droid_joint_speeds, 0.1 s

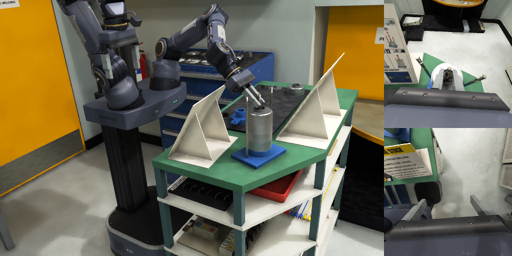R joints 11 -3 -5 90 -19 87 -16, 343 -402 1217, 0 0 -100, 0 -100 0, 110. L joints -18 67 34 67 -98 53 -102, 669 -119 1055, 73 -7 -68, -9 -100 1, 19. Torso joints 588. Base. Camera 1067 -1106 1453, -52 75 -42, 84 54 -7

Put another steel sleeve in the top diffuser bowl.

[0.00, 0.00, 0.00, 0.00, 0.00, 0.00, 0.00, 0.00, 0.00, 0.00, 0.00, 0.00, 0.00, 0.00, 0.00, 0.65, 0.000, 0.000, 0.000, 0.00]
